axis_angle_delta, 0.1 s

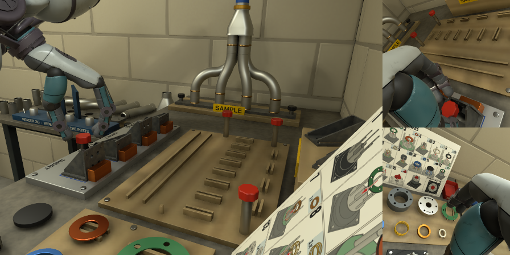R 774 -60 322, 0 0 -100, 100 -1 0, 119, tips 21 -14 152, 30 130 154, 6 130 155. L 645 253 104, -1 0 -100, -30 -95 0, 37, tips 22 -29 153, 33 -86 155, 9 -86 155. Base. Camera 1165 31 295, -66 68 -33, 71 70 2

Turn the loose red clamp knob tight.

right position: 0.0 0.0 0.0
left position: 0.0 0.0 -0.8; rotation: 0.57 0.59 -0.57 0.1; gripper: 2.8; thumb: 0.0 -0.4 0.0; index: 0.0 0.5 0.0; middle: 0.0 0.5 0.0
base: 0.0 0.0 0.0
